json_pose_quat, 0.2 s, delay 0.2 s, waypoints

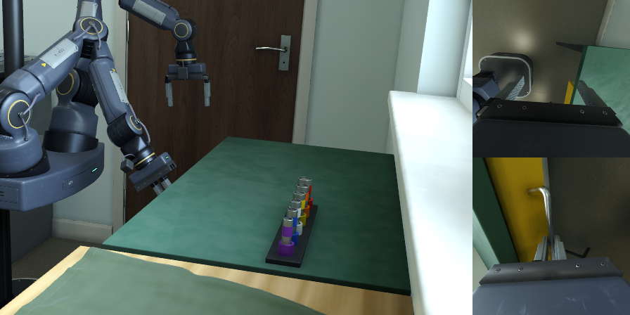R 458 -68 696, 62 0 -79, -79 -1 -62, 12. L 369 328 891, 10 0 -100, 100 0 10, 110. Base. Camera 912 -1481 1206, -20 95 -25, 97 22 6
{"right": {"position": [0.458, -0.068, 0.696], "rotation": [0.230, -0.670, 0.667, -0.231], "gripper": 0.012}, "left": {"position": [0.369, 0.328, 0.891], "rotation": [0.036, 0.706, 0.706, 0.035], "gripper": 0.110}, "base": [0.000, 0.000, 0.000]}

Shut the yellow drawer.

{"right": {"position": [0.469, -0.067, 0.697], "rotation": [0.233, -0.668, 0.667, -0.231], "gripper": 0.000}, "left": {"position": [0.369, 0.328, 0.892], "rotation": [0.037, 0.706, 0.706, 0.037]}, "base": [0.000, 0.001, 0.000]}
